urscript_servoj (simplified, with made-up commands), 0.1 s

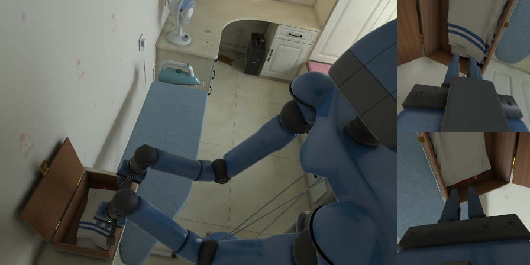R joints -17 28 94 -7 -98 105, 640 -67 1079, 41 0 -91, 91 0 41, 20. L joints -13 28 94 -5 -99 -79, 653 107 1088, 41 0 -91, -91 0 -41, 20. Torso joints 791. Base. Camera 403 446 2036, -2 -66 -75, -98 -13 14
right: servoj([-0.3050, 0.4808, 1.6351, -0.1213, -1.7131, 1.8366])
right: rq_move(202)
left: servoj([-0.2232, 0.4960, 1.6387, -0.0906, -1.7202, -1.3819])
left: rq_move(200)
set_torso([0.791])
set_base([0.000, 0.000, 0.0000])

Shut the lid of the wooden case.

right: servoj([-0.2790, 0.3890, 1.8288, -0.1241, -1.7617, 1.7961])
left: servoj([-0.2374, 0.5830, 1.6525, -0.1075, -1.7701, -1.3814])
left: rq_move(183)
set_base([0.000, 0.000, 0.0003])
